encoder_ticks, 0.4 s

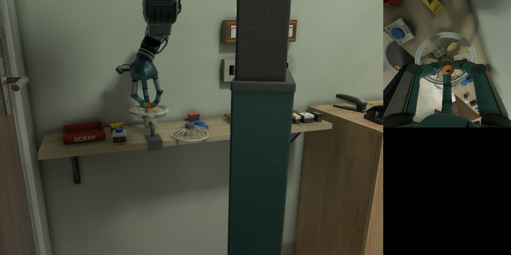R joints 69 32 50 28 -99 55, 278 -404 112, -4 -12 -99, -56 -82 12, 19, tips 0 -16 151, 16 9 152, -16 9 152. Torso joints 837. Base. Camera -126 700 365, 21 -94 -28, -98 -21 -1
2834,2411,2618,2369,917,2672,19,0,-16,151,16,9,152,-16,9,152,837,0,0,2048

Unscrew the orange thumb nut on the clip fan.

2794,2525,2399,2097,845,2092,17,0,10,135,-18,-10,125,19,-11,124,837,0,0,2048
